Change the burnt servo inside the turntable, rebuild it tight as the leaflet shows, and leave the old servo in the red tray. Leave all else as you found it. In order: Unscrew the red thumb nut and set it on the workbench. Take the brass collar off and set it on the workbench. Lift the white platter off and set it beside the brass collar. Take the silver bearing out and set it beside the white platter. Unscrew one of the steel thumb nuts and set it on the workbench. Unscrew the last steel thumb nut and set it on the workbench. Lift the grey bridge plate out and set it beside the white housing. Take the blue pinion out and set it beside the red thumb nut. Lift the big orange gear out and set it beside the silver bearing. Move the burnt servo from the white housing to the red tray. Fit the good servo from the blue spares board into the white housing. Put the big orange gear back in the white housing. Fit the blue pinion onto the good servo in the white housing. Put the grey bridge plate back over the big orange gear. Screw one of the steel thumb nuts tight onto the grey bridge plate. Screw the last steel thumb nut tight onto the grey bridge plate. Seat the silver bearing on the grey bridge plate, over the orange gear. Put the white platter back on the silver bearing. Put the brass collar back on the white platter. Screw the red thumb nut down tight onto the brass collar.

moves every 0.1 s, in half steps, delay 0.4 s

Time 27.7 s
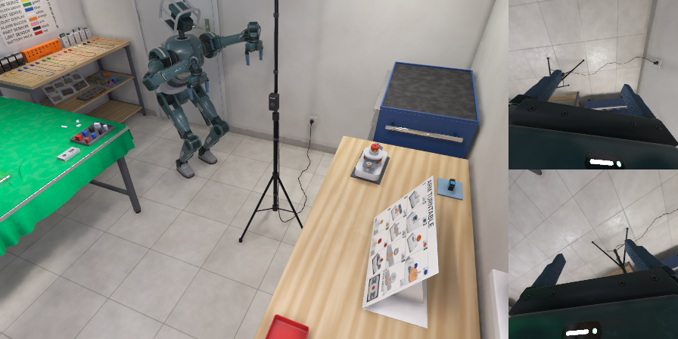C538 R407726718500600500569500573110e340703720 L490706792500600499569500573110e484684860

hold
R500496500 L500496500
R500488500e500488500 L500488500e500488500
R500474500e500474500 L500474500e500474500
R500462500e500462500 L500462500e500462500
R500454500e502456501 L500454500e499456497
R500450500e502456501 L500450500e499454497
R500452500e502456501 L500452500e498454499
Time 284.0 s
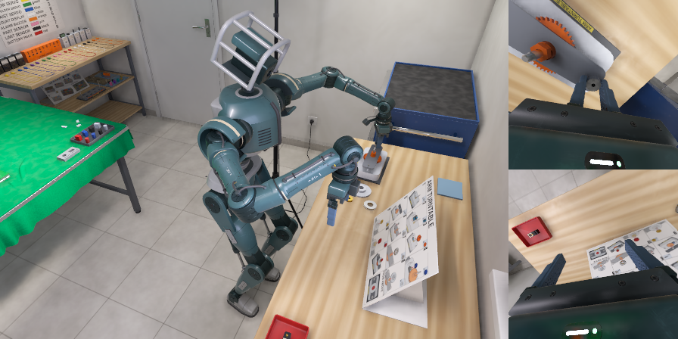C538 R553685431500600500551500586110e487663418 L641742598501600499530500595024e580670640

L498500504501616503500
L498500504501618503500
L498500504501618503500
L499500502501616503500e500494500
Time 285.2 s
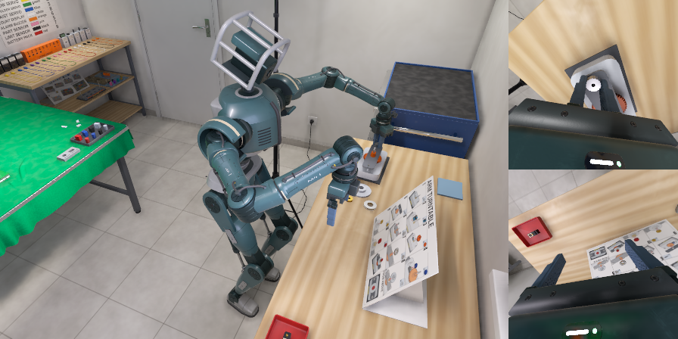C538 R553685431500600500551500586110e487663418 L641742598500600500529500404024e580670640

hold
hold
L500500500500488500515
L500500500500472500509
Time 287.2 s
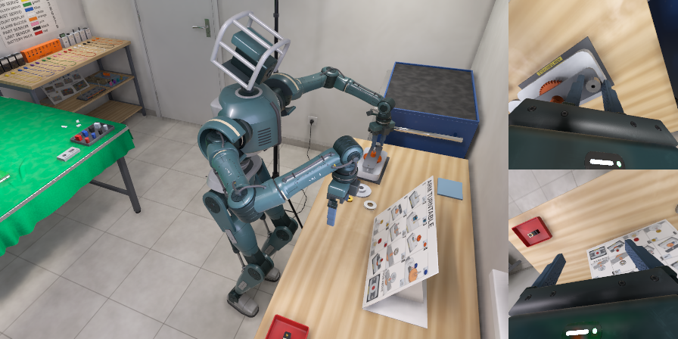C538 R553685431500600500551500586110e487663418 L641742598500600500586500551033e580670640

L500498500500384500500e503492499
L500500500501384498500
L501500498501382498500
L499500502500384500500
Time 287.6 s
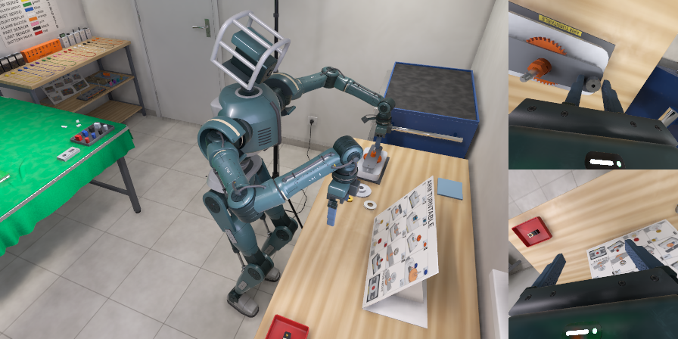C538 R553685431500600500551500586110e487663418 L641742598500600500515500599033e580670640

L500500500500382500500
L500500500501382498500
L500500500501384498500
L500500500501384498500
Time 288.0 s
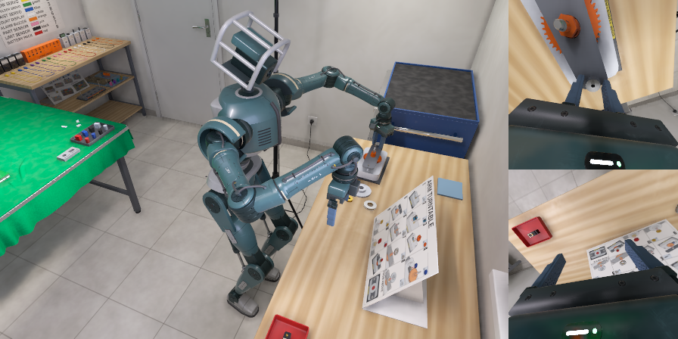C538 R553685431500600500551500586110e487663418 L641742598500600500433500575033e580670640

L500500500501384498500e500496500
L500500500501390498500
L500500500500430500500
hold
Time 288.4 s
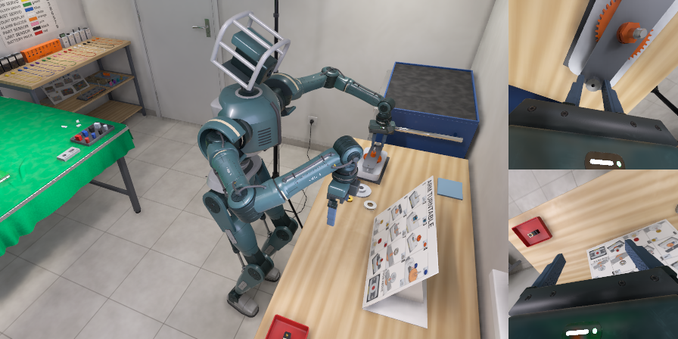C538 R553685431500600500551500586110e487663418 L641742598500600500400500496033e580671640

hold
hold
L501500498500512500481
L500500500500528500500
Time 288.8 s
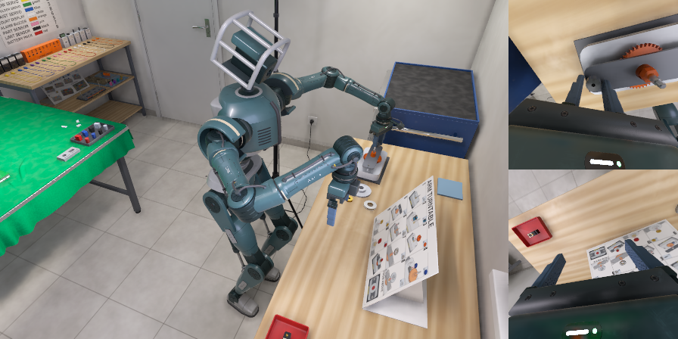C538 R553685431500600500551500586110e487663418 L641742598500600500422500437033e580670640

L500500500500564500500
L500500500500598500500
L500500500499614502500
L500500500499618502500e499492502
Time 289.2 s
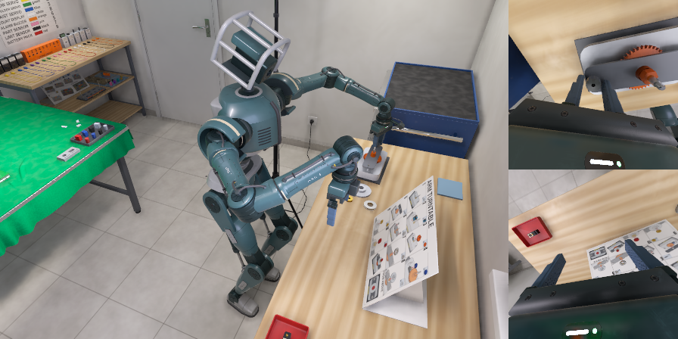C538 R553685431500600500551500586110e487663418 L641742598500600500418500442029e580670640

L500500500499618502500
L500500500499618502500
L498500499499618502500
L497500501501616503500
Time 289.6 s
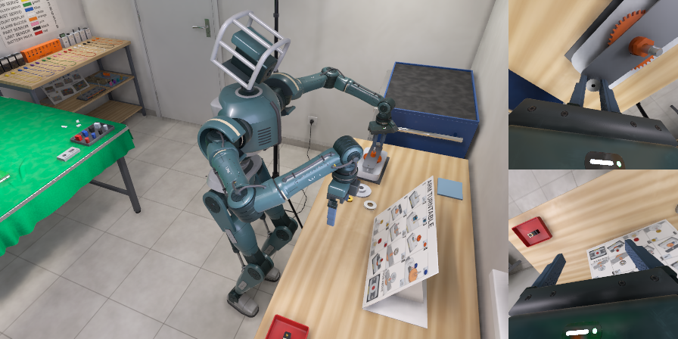C538 R553685431500600500551500586110e487663418 L641742598500600500401500510024e580670640

L497500501501616503500
L497500501501618503500
L497500501501618503500e504496497
L497500501501616503500
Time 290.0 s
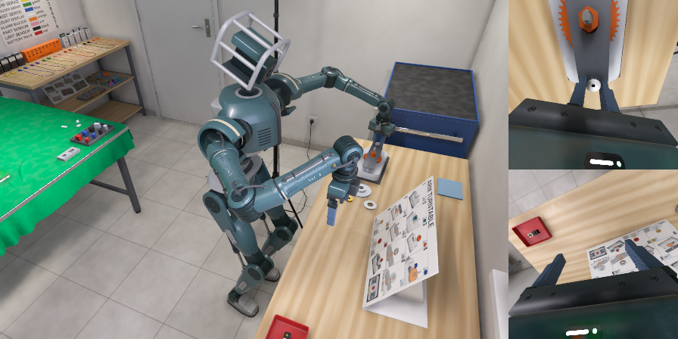C538 R553685431500600500551500586110e487663418 L641742598501600500437501578024e580670640

L497500501501618503500
L499500502501618503500
L499500502501616503500
L499500502501618503500
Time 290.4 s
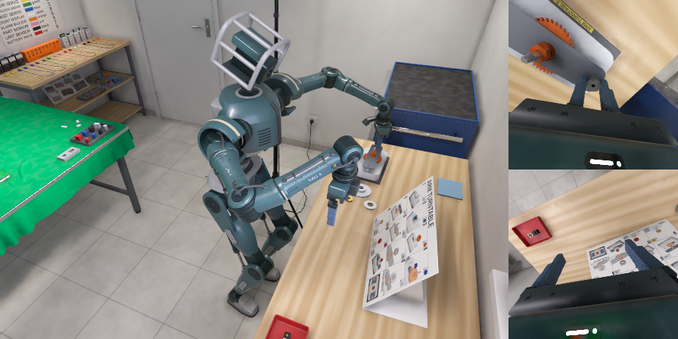C538 R553685431500600500551500586110e487663418 L641742598501600500520500598024e580670640

L499500502499618502500e503492499
L499500502499618502500
L499500502501616503500
L499500502501618503500
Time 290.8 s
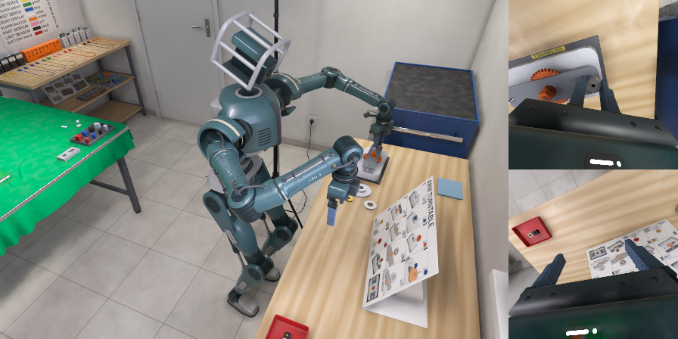C538 R553685431500600500551500586110e487663418 L641742598500600500593500537024e580671640

L499500502501616503500
L499500502501618503500
L499500502501618503500
L499500502500618500500
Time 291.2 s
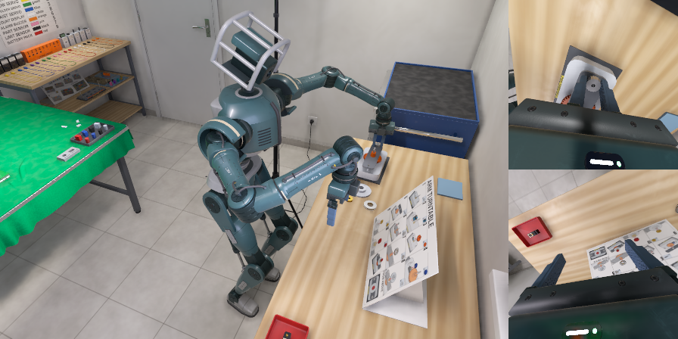C538 R553685431500600500551500586110e487663418 L641742598500600500592500462024e580670640

L499500502500618500500e503492499
L499500502500610500500
L500500500500568500500
hold
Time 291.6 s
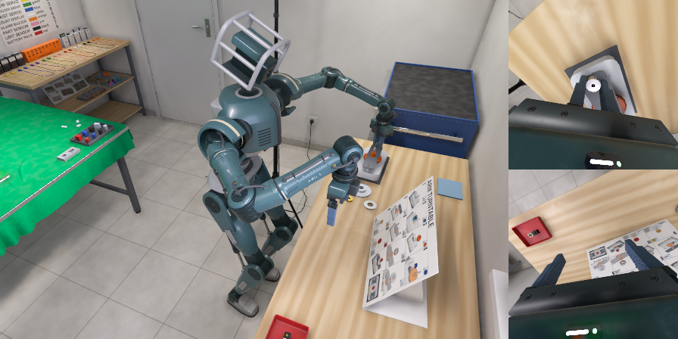C538 R553685431500600500551500586110e487663418 L641743598500600500518500402024e580670640

L500500500500504500500
hold
hold
L500500500500488500515
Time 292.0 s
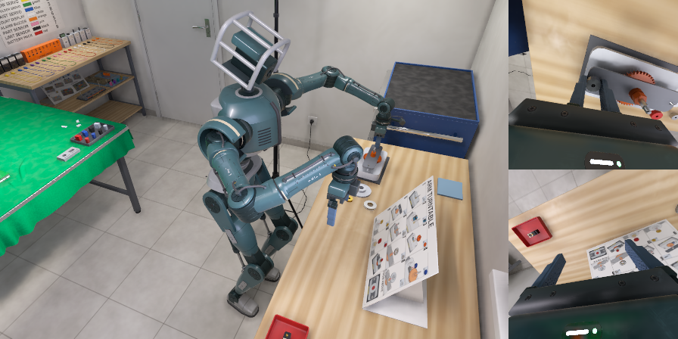C538 R553685431500600500551500586110e487663418 L641743598500600500457500410024e580669640

L500500500500472500509
L500500500500438500500
L500500500500406500500
L500500500500392500500
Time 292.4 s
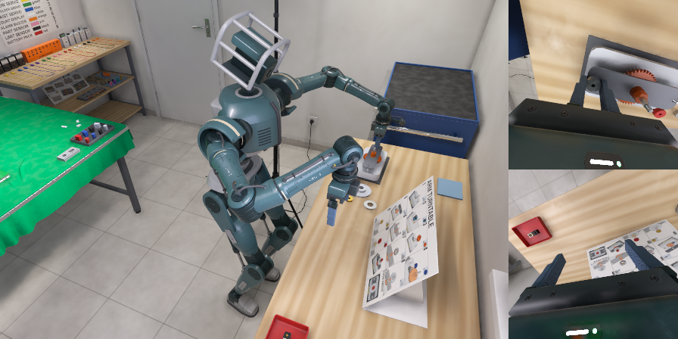C538 R553685431500600500551500586110e487663418 L641743598500600500457500410025e580669640

L500498500500392500500
L500500500501392498500
L500500500503392499500e500494500
L500500500500390500500
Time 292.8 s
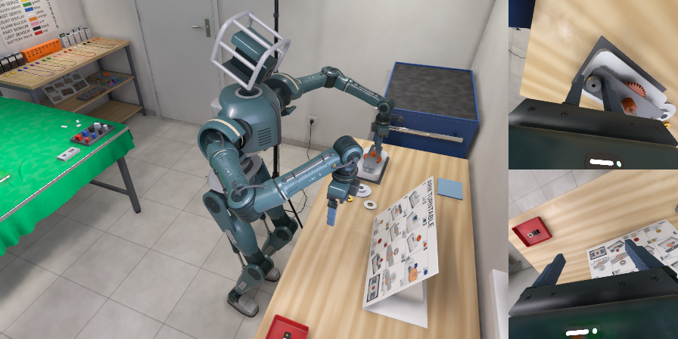C538 R553685431500600500551500586110e487663418 L641743598500600500509500400033e580670640

L500500500500390500500
L500500500500390500500
L501500498501390498500
L500500500501392498500
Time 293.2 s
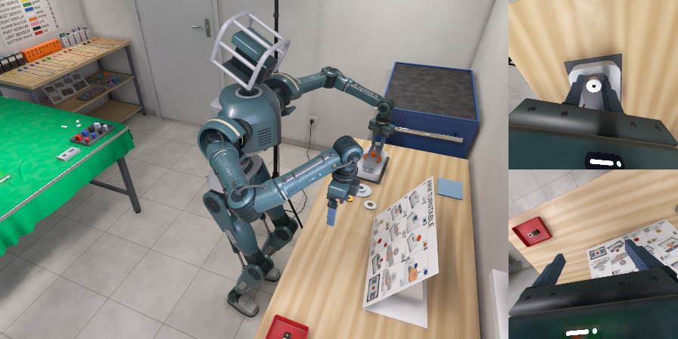C538 R553685431500600500551500586110e487663418 L641743598500600500573500431033e580670640

L498500499500390500500
L500500500500390500500e500496500
L500500500500390500500
L500500500501390498500
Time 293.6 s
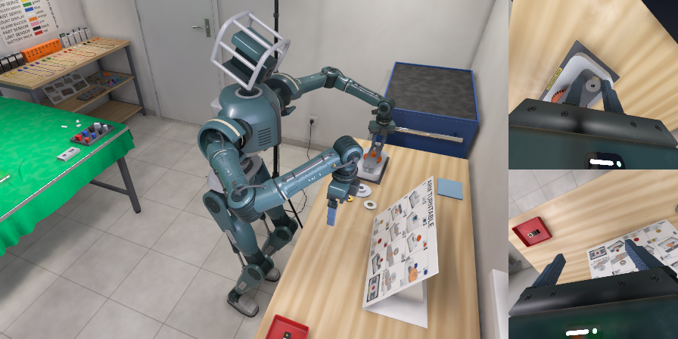C538 R553685431500600500551500586110e487663418 L641743598500600500599500517033e580670640

L499500502501392498500
L500500500500390500500
L500500500500390500500e504496497
L500500500500392500500
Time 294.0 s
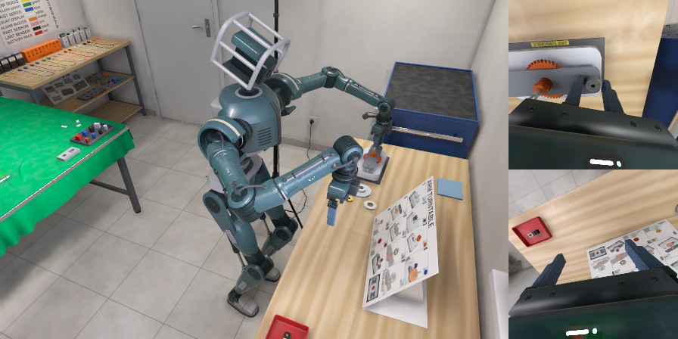C538 R553685431500600500551500586110e487663418 L641742598500600500561500579033e580670640

L501498498501390498500
L500500500501390498500
L500502500501390498500
L500500500500390500500
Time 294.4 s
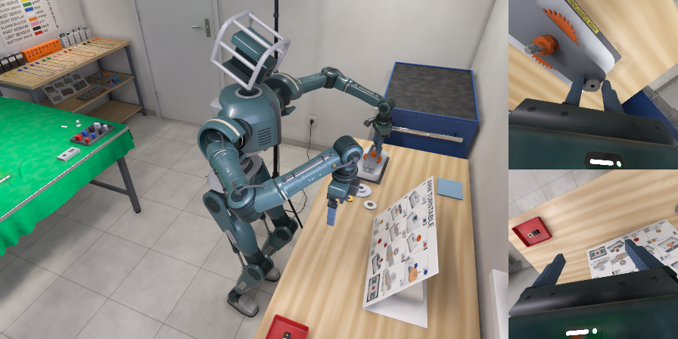C538 R553685431500600500551500586110e487663418 L641743598500600500474500597033e580670640

L500500500500390500500e500496500
L500500500501390498500
L500500500501398498500
L500500500500436500500
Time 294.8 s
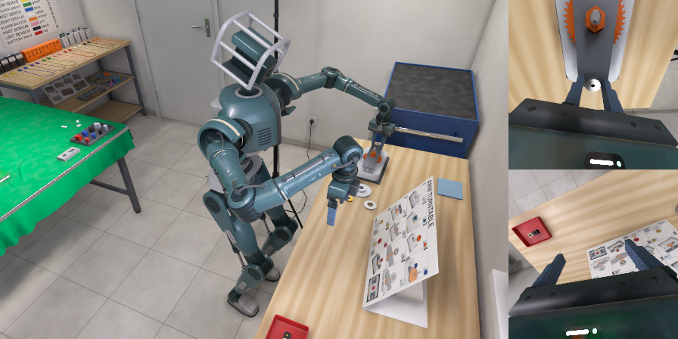C538 R553685431500600500551500586110e487663418 L641743598500600500416500555033e580670640

L500500500500476500500
hold
hold
L500500500500512500481
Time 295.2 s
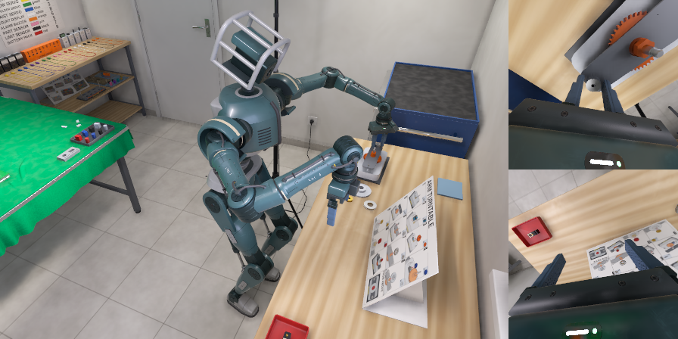C538 R553685431500600500551500586110e487663418 L641743598500600500404500472033e580670640

L500500500500528500500
L500500500500562500500
L500500500500592500500
L500500500499606502500e500496500
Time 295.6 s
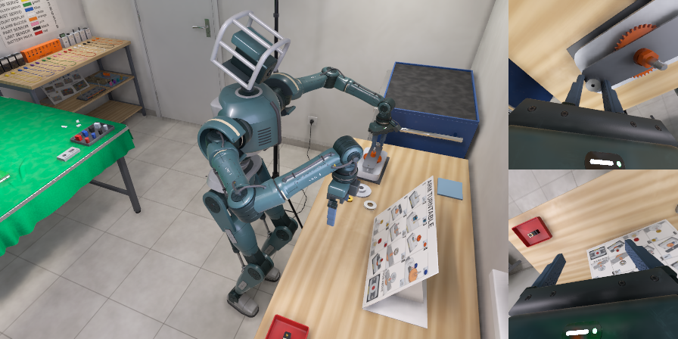C538 R553685431500600500551500586110e487663418 L641743598500600500405500469033e580670640

L498500499499610502500
L498500499499608502500
L498500499499608502500
L498500499499608502500
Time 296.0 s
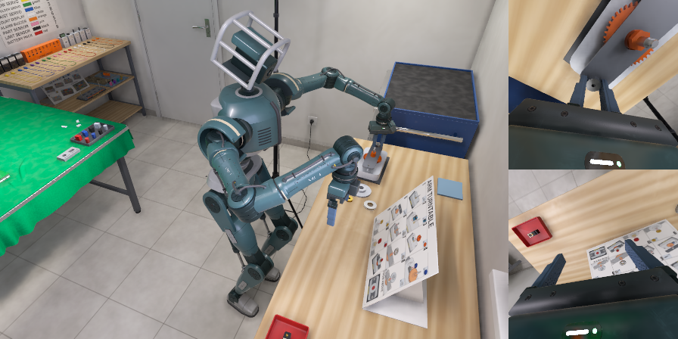C538 R553685431500600500551500586110e487663418 L641743598500600500401500511024e580671640

L497500501501610503500e503492499
L497500501501610503500
L497500501501610503500
L497500501501608503500
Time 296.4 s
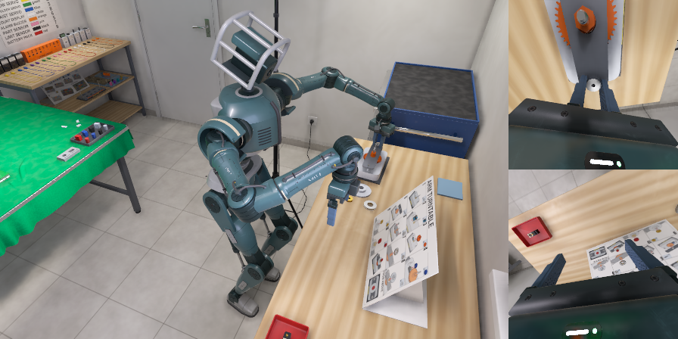C538 R553685431500600500551500586110e487663418 L641743598501600500448501586024e580671640

L497500501501608503500
L497500501501608503500
L499500502501610503500
L499500502501612503500
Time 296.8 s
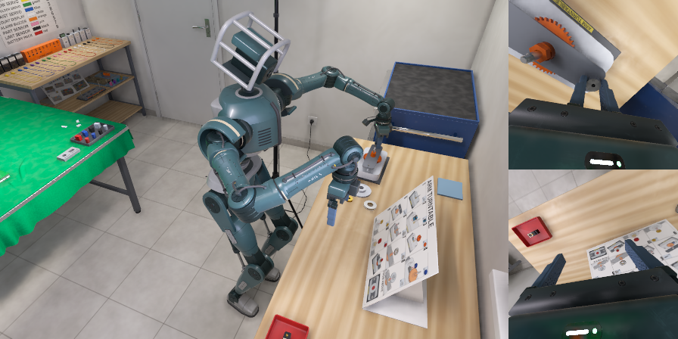C538 R553685431500600500551500586110e487663418 L641743598501600499529500596024e580670640

L500500500500614500500e500494500
L500500500500612500500
L498500499499612502500
L498500499499614502500
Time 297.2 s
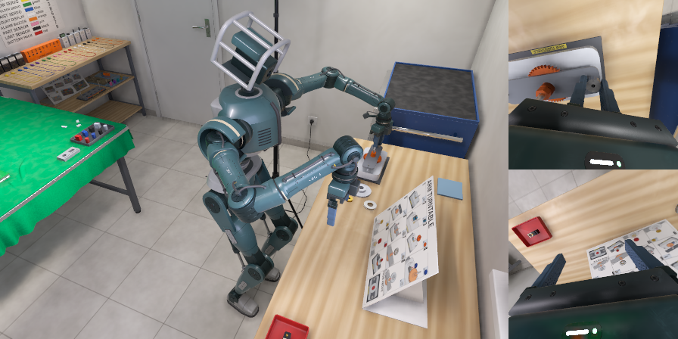C538 R553685431500600500551500586110e487663418 L641743598500600500589500546025e580671640

L498500499499612502500
L498500499499612502500
L499500502499612502500
L499500502500610500500e503496499
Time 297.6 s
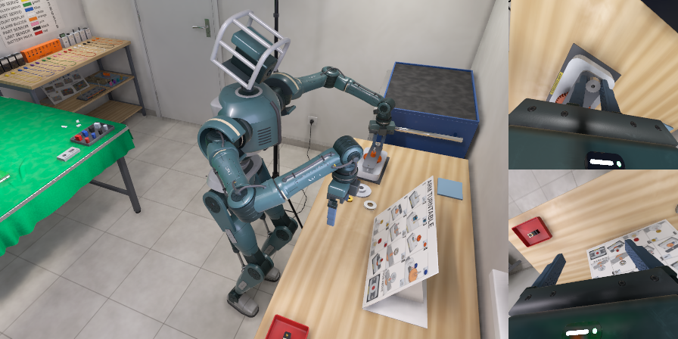C538 R553686431500600500551500586110e487663418 L641743598500600500594500465025e580670640

L499500502500604500500
L499500502500566500500
hold
hold
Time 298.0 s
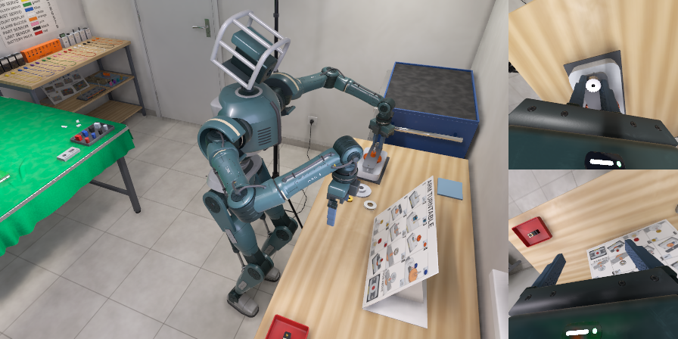C538 R553685431500600500551500586110e487663418 L641743598500600499539500408025e580670640

hold
L500500500502502501514
hold
L500500500500502500500
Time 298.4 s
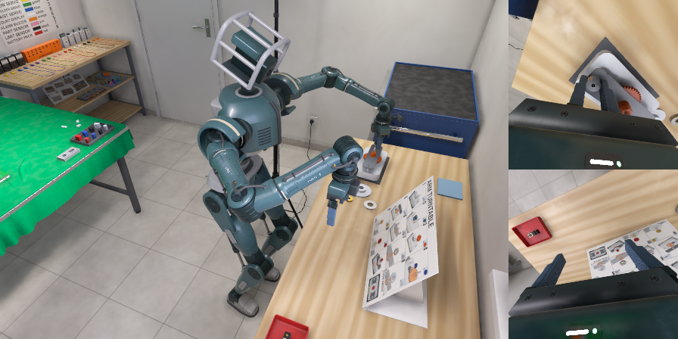C538 R553685431500600500551500586110e487663418 L641743598500600499501499400025e580670640

L500500500
hold
hold
L498482499
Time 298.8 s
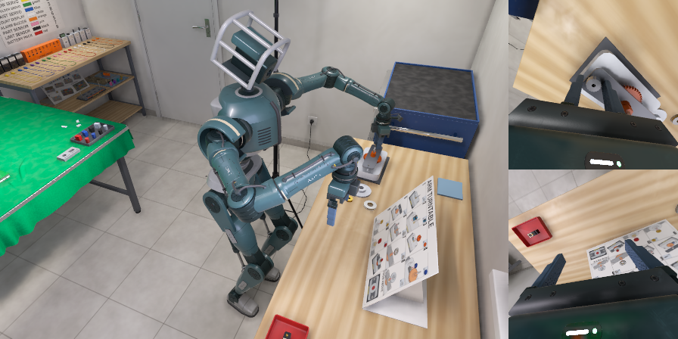C538 R553685431500600500551500586110e487663418 L641743598500600500500500400039e580670640

L493464497500494500500
L472454489500474500500
L446458478500452500500
L425482470500434500500
L414508467500422500500
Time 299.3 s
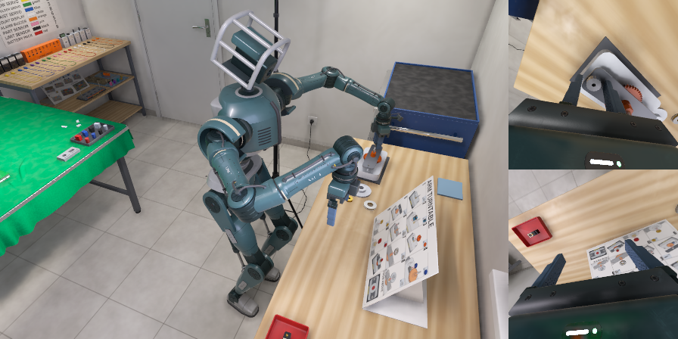C538 R553685431500600500551500586110e487663418 L640740598500600500500500400039e580669641

L407520463500418500500
L407520462500416500500
L409520458500414500500
L413522451500412500500
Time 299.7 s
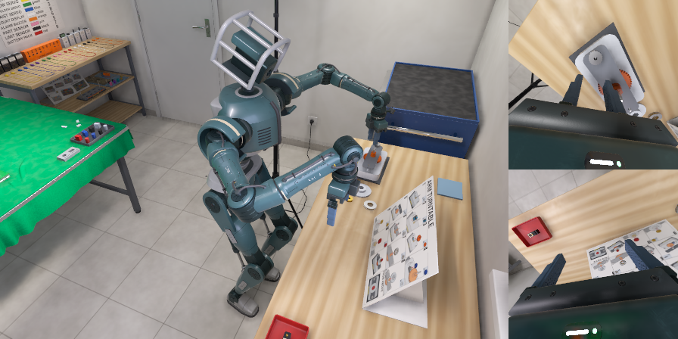C538 R553685431500600500551500586110e487663418 L627734593500600500539500408039e574667647

L422522440499410502500
L434522426499408502500e539508466
L450522416500410500500e552516443
L462520408501412498500e557524432
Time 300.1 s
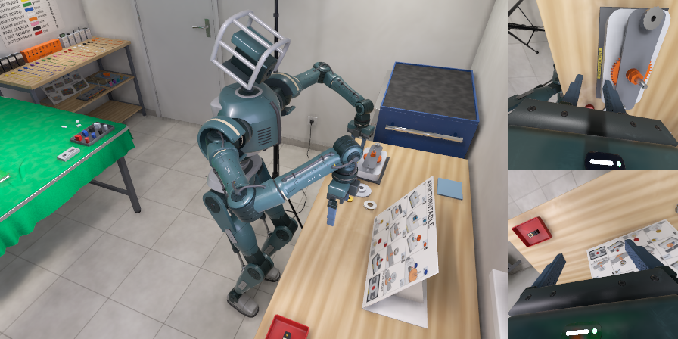C538 R553685431500600500551500586110e487663418 L607739584501600500586500449039e572668648

L466522406500414500500e556530421
L470520406498416499500e550530415
L472518411498422499500
L475518419498428499500
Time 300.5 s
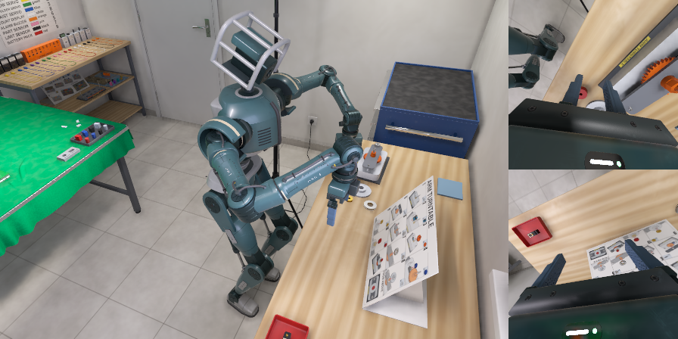C538 R553685431500600500551500586110e487663418 L594743568500600500599500514039e582672637

L480516430500438500500
L483512447499454502500
L490514471497474501500
L498516490498490499500
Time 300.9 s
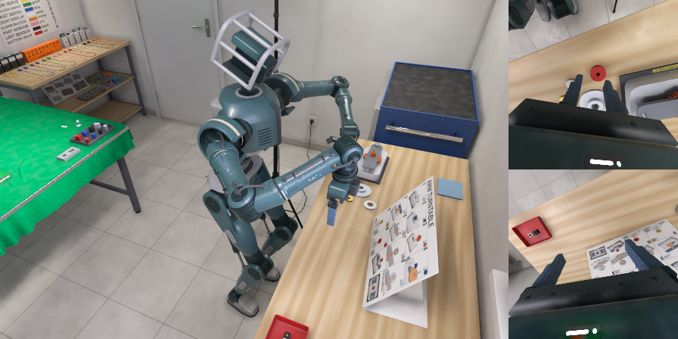C538 R553685431500600500551500586110e487663418 L588747550500600500578499563039e590677623

L501512498
L500506500
hold
hold
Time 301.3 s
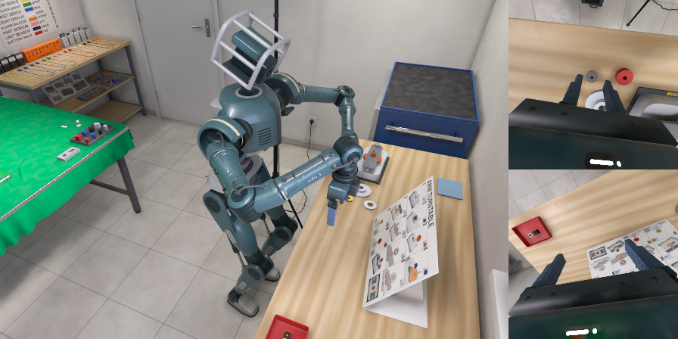C538 R553685431500600500551500586110e487663418 L585751538500600500551500586039e594683612

hold
L503510499
L505522498
L505532498
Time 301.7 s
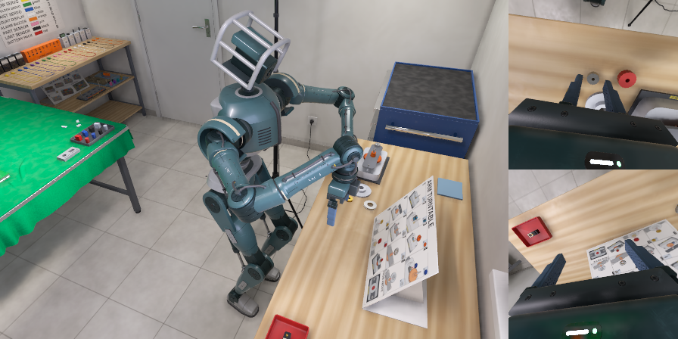C538 R553685431500600500551500586110e487663418 L585752538500600500550500586039e594683611

L503532499
L500526500
L500516500e502500492
L500508500
hold
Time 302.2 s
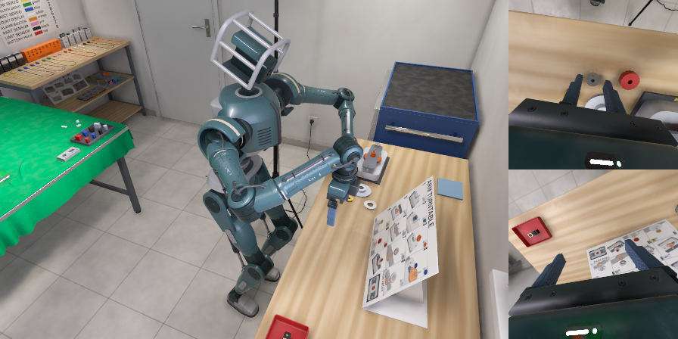C538 R553685431500600500551500586110e487663418 L586757538500600500550500586039e593686611

hold
L500498500500500500475
hold
hold
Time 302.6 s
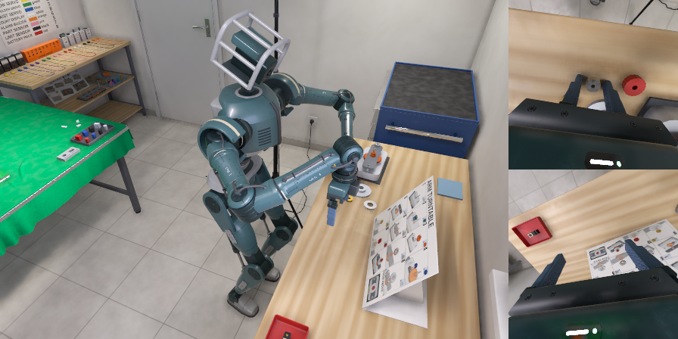C538 R553685431500600500551500586110e487663418 L586760537500600500550500586039e593686610

hold
hold
hold
hold
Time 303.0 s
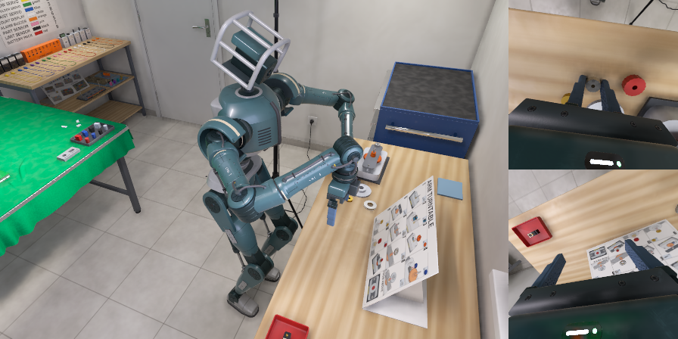C538 R553685431500600500551500586110e487663418 L586760537500600500550500586026e593686610

hold
L502484501500498500500
L505466503500490500500
L521454512500464500500
L535454524500434500500
L550460533500412500500
L557466539500398500500
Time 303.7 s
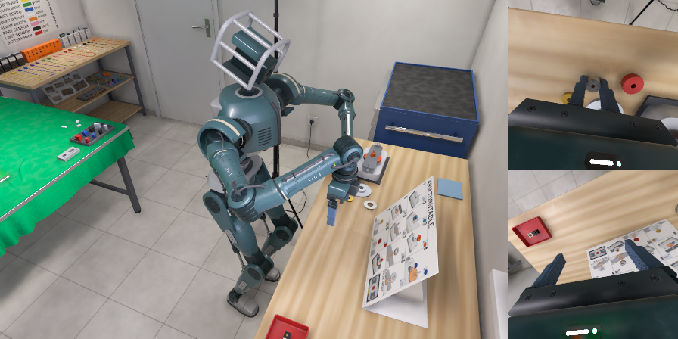C538 R553685431500600500551500586110e487663418 L587757538500600500548500588025e593684611

L559470540502392501500e491482533
L560470540503392499500e491478531
L560468540501392498500e490482531
L560470540501392498500e489488528
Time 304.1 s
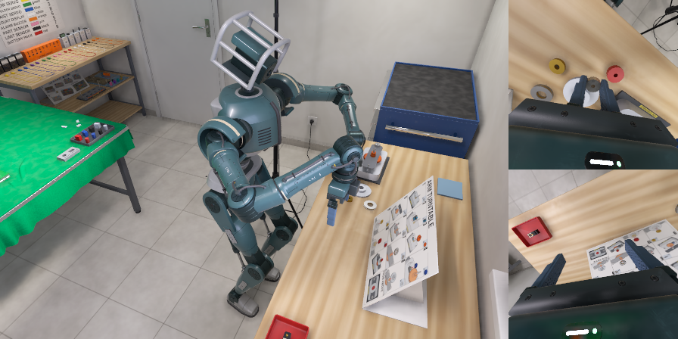C538 R553685431500600500551500586110e487663418 L596748544500600499488501599025e591681619

L557472539501398498500e491486522
L552474534501406498500
L542480527501422498500
L532488522500442500500
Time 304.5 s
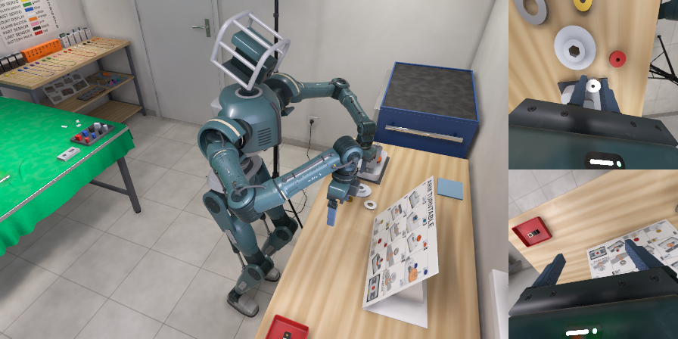C538 R553685431500600500551500586110e487663418 L610741553500600500419500558025e589677625

L518502513500468500500
L507514503
L500514500501498498500
L498506499
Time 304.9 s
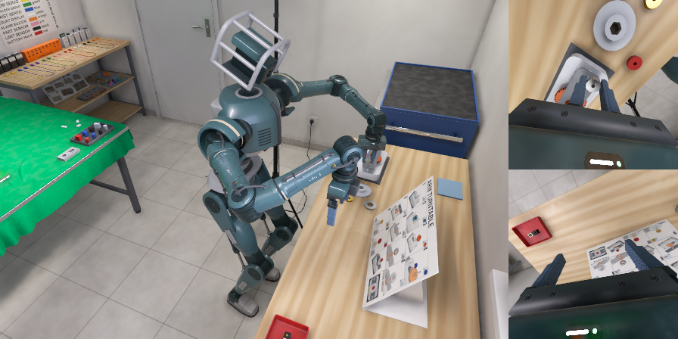C538 R553685431500600500551500586110e487663418 L619737560500600500400500503025e588675628

hold
hold
hold
hold
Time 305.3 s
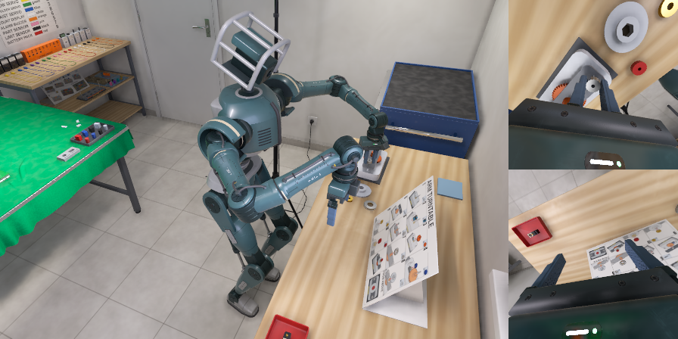C538 R553685431500600500551500586110e487663418 L620739560500600500400500498025e588676628

hold
L502508496
L503514495
L502514496
L500510500
L500506500
hold
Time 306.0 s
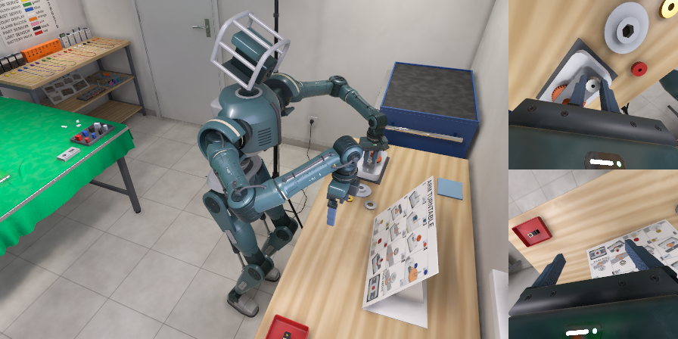C538 R553685431500600500551500586110e487663418 L620740560500600500400500498025e588677627

hold
L500502500499512502500
L500502500499528502500
L500502500500562500500
L500502500499596502500
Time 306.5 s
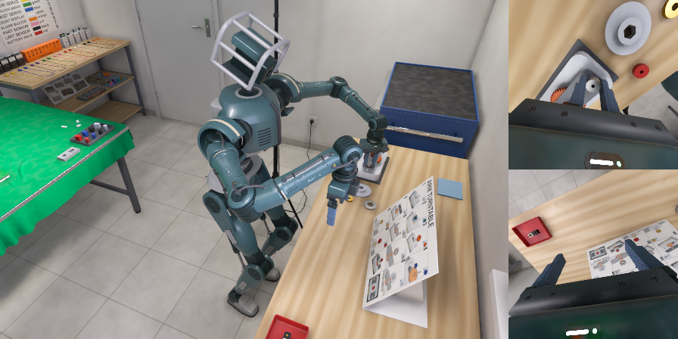C538 R553685431500600500551500586110e487663418 L620742560500600500400500498025e588677627

L500502500499612502500e501494498
L501502498499614502500
L501502498499616502500
L501502498501614503500
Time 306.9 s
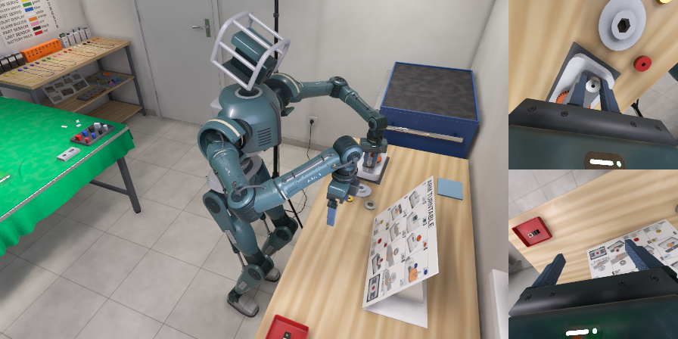C538 R553685431500600500551500586110e487663418 L620742560500600500405500532025e588677627

L501502498501614503500e504494497
L501502498499614502500
L501502498500616500500
L501504498500614500500
